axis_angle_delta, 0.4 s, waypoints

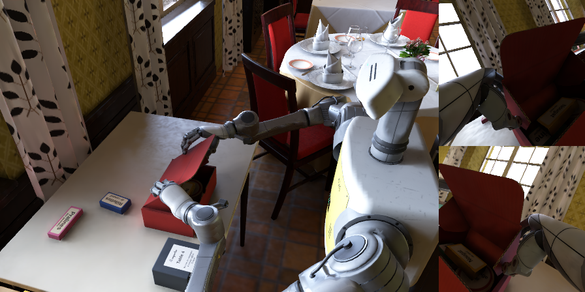R 588 -328 145, 50 44 -75, 74 23 63, 57, tips 13 14 134, 25 87 135, 7 86 135, -11 87 131. L 596 -100 145, 47 -47 -75, -72 28 -63, 56, tips 13 -14 134, 25 -87 136, 7 -86 136, -11 -87 131. Camera 241 650 953, 20 -78 -60, -97 -24 -1

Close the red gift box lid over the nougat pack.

right position: 0.2 -0.3 0.4; rotation: 0.68 0.67 0.30 8.7; gripper: 7.6; thumb: -0.2 -1.1 0.0; index: 0.0 1.2 0.0; middle: 0.0 1.1 0.1; ring: 0.0 1.1 0.0
left position: 0.3 2.0 1.5; rotation: 0.29 0.74 0.61 0.4; gripper: 5.4; thumb: 0.0 -0.1 0.0; index: 0.0 0.2 -0.1; middle: 0.0 0.0 0.0; ring: 0.0 0.0 0.0
